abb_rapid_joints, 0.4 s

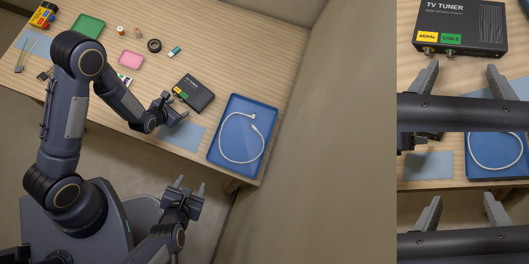R joints -58 45 -24 120 135 19 31, 407 130 950, 40 59 -70, 82 -57 0, 60. L joints 39 41 3 124 13 -44 154, 435 443 819, 59 39 -70, 55 -83 0, 69. Torso joints 530. Camera 397 18 1792, 8 30 -95, 97 -26 0
T_ROB_R: MoveAbsJ [-57.6,44.5,-24.1,120.1,135.3,18.7,31.3], vmax, fine, tool0;
T_ROB_R: g_MoveTo 60.2;
T_ROB_L: MoveAbsJ [38.9,40.7,2.9,124.3,12.9,-43.9,154.2], vmax, fine, tool0;
T_ROB_L: g_MoveTo 69.2;
Set_torso [530.0];

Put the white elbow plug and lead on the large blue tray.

T_ROB_L: MoveAbsJ [39.0,44.1,2.7,117.8,13.3,-40.8,153.2], vmax, fine, tool0;
